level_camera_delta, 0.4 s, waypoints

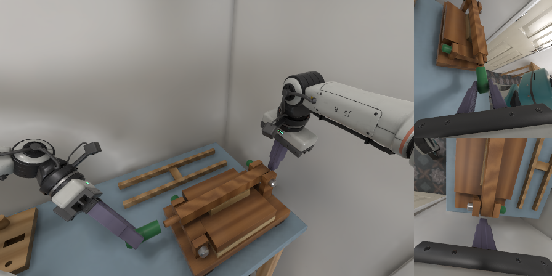R 199 387 425, 2 98 20, -51 -16 85, 0. L -153 403 215, 73 62 -28, 37 -71 -60, 32. Base. Camera 529, 0 56 83, 100 0 0

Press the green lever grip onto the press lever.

R500500500500501500501 L503501502500499500468 B500500500
